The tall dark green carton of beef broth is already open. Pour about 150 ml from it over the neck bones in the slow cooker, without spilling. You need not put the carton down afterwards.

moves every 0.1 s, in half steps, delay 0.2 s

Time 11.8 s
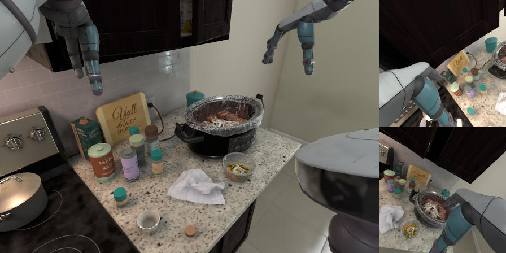C531 R572539405500600500448500585119t521486652i530630654m506630655e692516348 L442538367500600500552500414119t521514652i530370654m506370654e410544259

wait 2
R496504498498504506500
R488512494494510512500e506502492
R482520490492516520500e510502486
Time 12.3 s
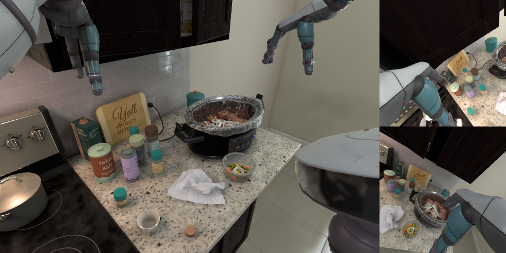C531 R571539405500600499448500586119t521486652i530630654m506630655e692517348 L442538367500600500552500414119t521514652i530370654m506370654e410544259

R474524486488520528500e514504484
R470526482484524534500e518510482
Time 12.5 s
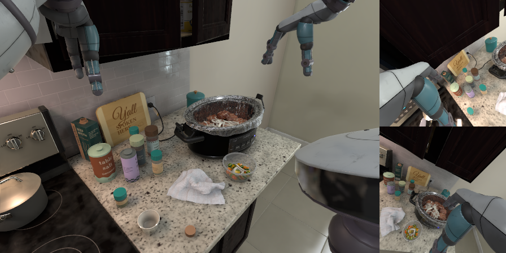C531 R570541404494600497452500588119t521486652i530630654m506630655e693517347 L442539367500600500552500414119t521514652i530370654m506370654e410544259

R468530478480528538500e520510480
R468532476477530542500e522512478
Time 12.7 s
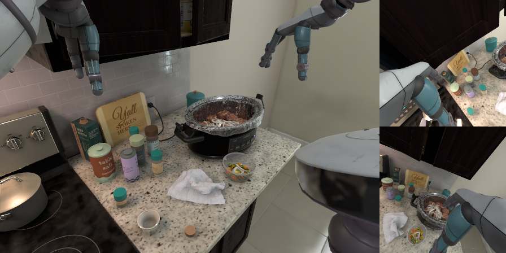C531 R566543403483598493459499591119t521486652i530630654m506630655e694517345 L442538367500600500552500414119t521514652i530370654m506370654e410544259

R468528476475530544500e522512478
R472526476472528540500e520514478
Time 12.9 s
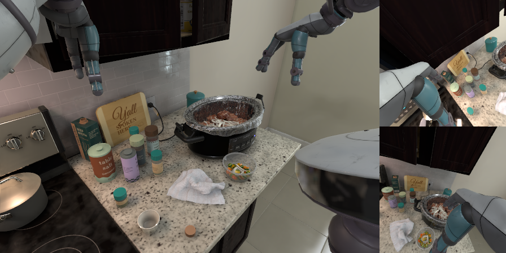C531 R562546400469594489469501595119t521486652i530630654m506630655e696518343 L442538367500600500552500414119t521514652i530370654m506370654e410544259

R476522476474526536500e518512480
R480518480476522532500e516512484
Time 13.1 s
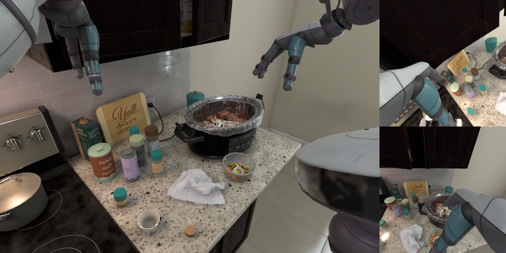C531 R558549397453587484479507598119t521486652i530630654m506630655e698520340 L442538367500600500552500414119t521514652i530370654m506370654e410544259

R486512484480518526500e514510488
R492508490486512516500e508506492
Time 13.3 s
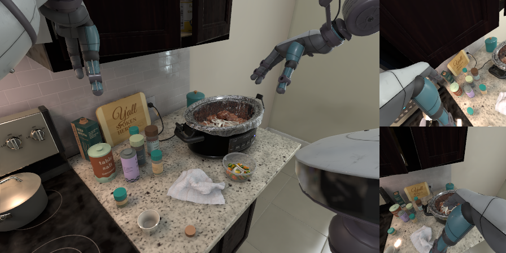C531 R555551395441579481487514598119t521486652i530630654m506630655e700521339 L442538367500600500552500414119t521514652i530370654m506370654e410544259

R496504494494506508500e504502496
hold
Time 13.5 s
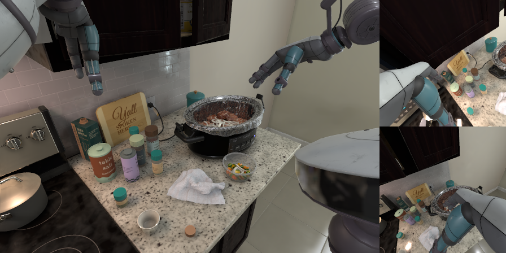C531 R554552393434572479491520598119t521486652i530630654m506630655e701522338 L442538367500600500552500414119t521514652i530370654m506370654e410544259

hold
hold
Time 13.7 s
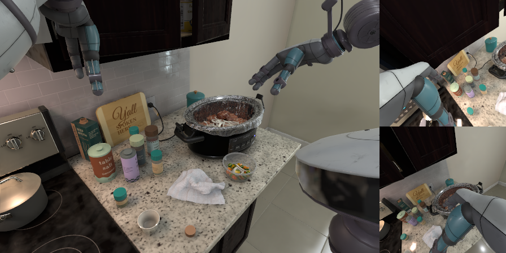C531 R553552393432570479492521597119t521486652i530630654m506630655e701522337 L442538367500600500552500414119t521514652i530370654m506370654e410544259

hold
R502500500
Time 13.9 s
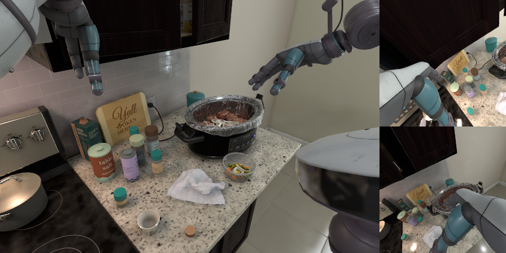C531 R553552393432570479492521597119t521486652i530630654m506630655e701522337 L442539367500600500552500414119t521514652i530370654m506370654e410544259

R504498500498500500500
R506498500498502502500
R510496500498502502500
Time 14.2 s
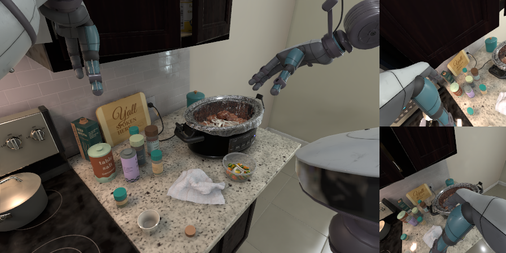C531 R554552393432570479492521597119t521486652i530630654m506630655e702522338 L442539367500600500552500414119t521514652i530370654m506370654e410544259

R512496500498502502500
R514494500496504502500
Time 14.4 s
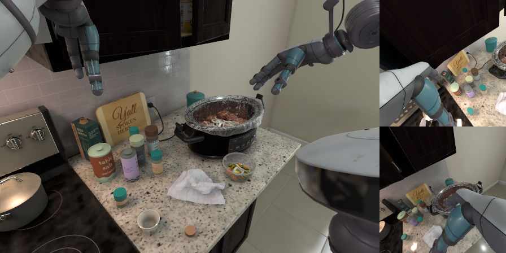C531 R555551393431569479493522597119t521486652i530630654m506630655e703523337 L442539367500600500552500414119t521514652i530370654m506370654e410544259

R516494500496504504500
R520494500496504504500
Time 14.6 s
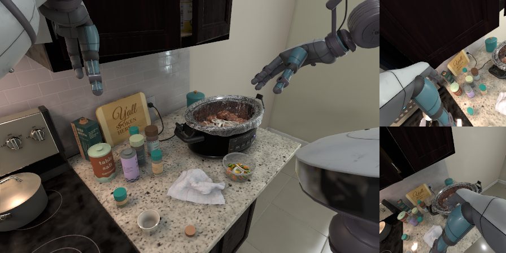C531 R556551393430569479494523597119t521486652i530630654m506630655e704524337 L442538367500600500552500414119t521514652i530370654m506370654e410544259

R522494498494504504500
R524492498494506504500e518530500
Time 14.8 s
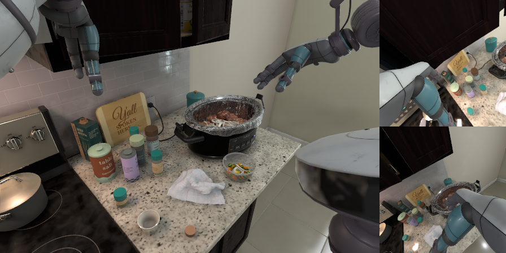C531 R558550393429567479495524597119t521486652i530630654m506630655e705527337 L442539367500600500552500414119t521514652i530370654m506370654e410544259

R524494498492506504500e520534502
R526494496492506504500e520536502
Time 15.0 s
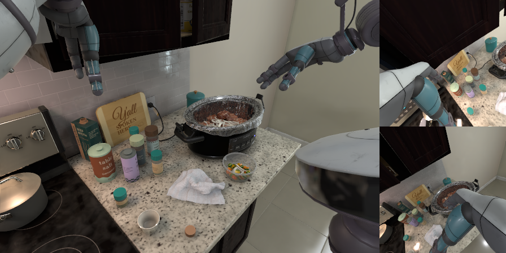C531 R560549393427565479496526596119t521486652i530630654m506630655e708530336 L442538367500600500552500414119t521514652i530370654m506370654e410544259

R526494494492504504500e522538502
R528494494492504506500e520540502
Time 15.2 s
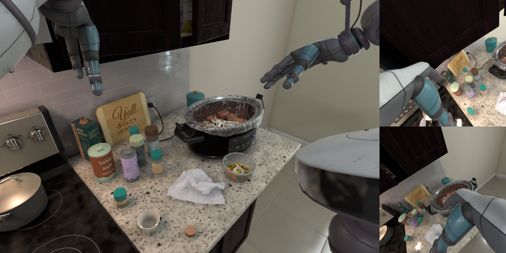C531 R563548392426563479498529596119t521486652i530630654m506630655e710534337 L442539367500600500552500414119t521514652i530370654m506370654e410544259

R528496494490506506500e520544506
R528496492490506506500e520546508
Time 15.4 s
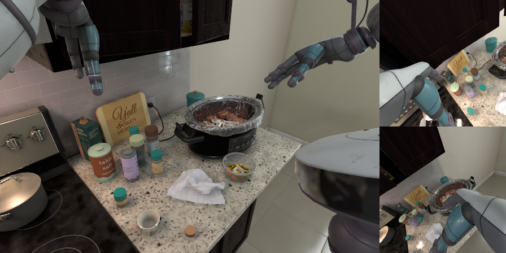C531 R566548392424561478499532595119t521486652i530630654m506630655e712538337 L442538367500600500552500414119t521514652i530370654m506370654e410544259

R528496492490504504500e518546510
R528496490490502504500e516548512
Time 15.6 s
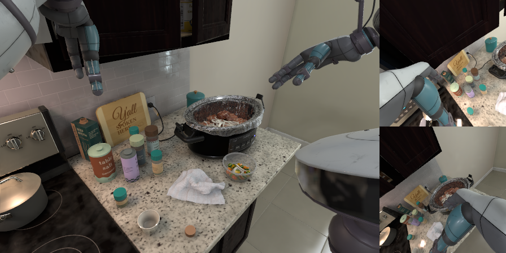C531 R569547391422558478500536593119t521486652i530630654m506630655e714543338 L442538367500600500552500414119t521514652i530370654m506370654e410544259

R526498490488502506500e514552514
R524500488488502506500e512552516
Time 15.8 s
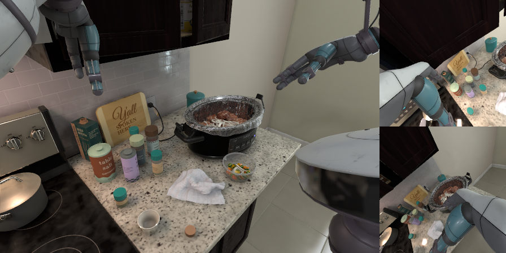C531 R572546390421556477501539592119t521486652i530630654m506630655e716549339 L442539367500600500552500414119t521514652i530370654m506370654e410544259

R522500486488502504500e510552522
R522500484488502504500e506554526
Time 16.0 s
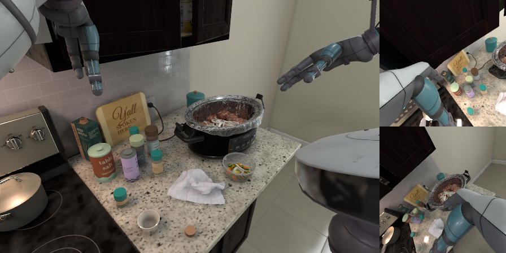C531 R574546388419553475500543590119t521486652i530630654m506630655e718554340 L442539367500600500552500414119t521514652i530370654m506370654e410544259

R520502484486500504500e504552526
R518504482486498502500e500552532
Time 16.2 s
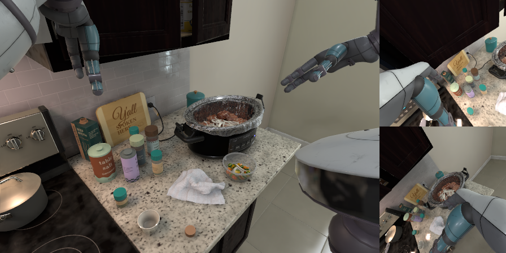C531 R577546387418550474501547588119t521486652i530630654m506630655e719560343 L442538367500600500551500414119t521514652i530370654m506370654e410544259

R514504482488496500500e496550538
R512504480488496500500e492548540
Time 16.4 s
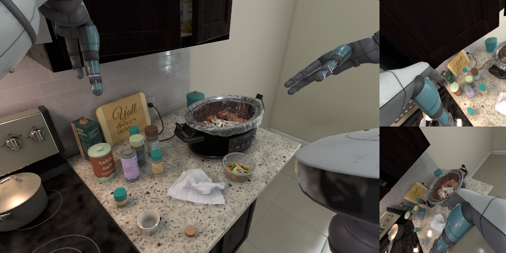C531 R579546385417548471500551586119t521486652i530630654m506630655e719566346 L442538367500600500552500414119t521514652i530370654m506370654e410544259

R510502480488496500500e492548540
R508502478490494500500e487546544
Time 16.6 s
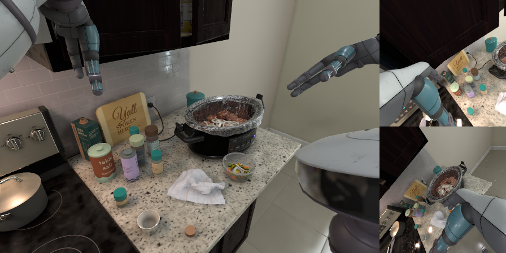C531 R580547383417546468498555584119t521486652i530630654m506630655e718571350 L442538367500600500552500414119t521514652i530370654m506370654e410544259

R506504476490494498500e479540550
R504504474490494496500e477538554
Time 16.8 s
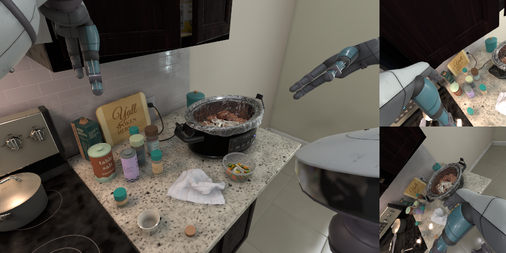C531 R581547380418545465497558582119t521486652i530630654m506630655e717576354 L442539367500600500552500414119t521514652i530370654m506370654e410544259

R502504474492492494500e473534556
R500504474494490494500e469528558
